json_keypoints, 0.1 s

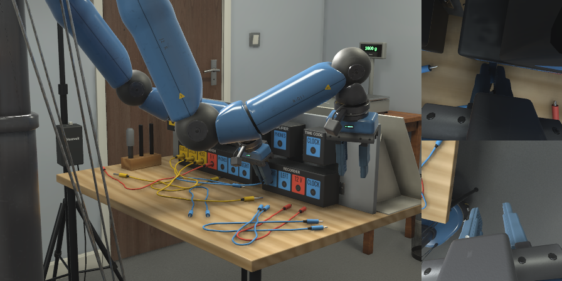R 463 -458 212, 23 12 -97, 48 -88 0, 34. L 666 59 51, 47 4 -88, 8 -100 0, 11. Base. Camera -463 -1267 500, 56 81 -19, 82 -57 0
{"right": {"points": [436.0, -472.9, 327.9, 450.5, -434.8, 211.9, 476.1, -482.2, 212.0]}, "left": {"points": [609.4, 55.2, 156.9, 667.4, 44.2, 51.3, 665.0, 74.7, 51.3]}, "base": [0.0, 0.0, 0.000]}

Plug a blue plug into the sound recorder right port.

{"right": {"points": [436.3, -472.8, 327.7, 450.8, -434.8, 211.6, 476.4, -482.2, 211.8]}, "left": {"points": [609.2, 54.9, 157.5, 667.0, 49.2, 52.0, 665.4, 69.1, 51.9]}, "base": [-0.2, -0.1, 0.000]}
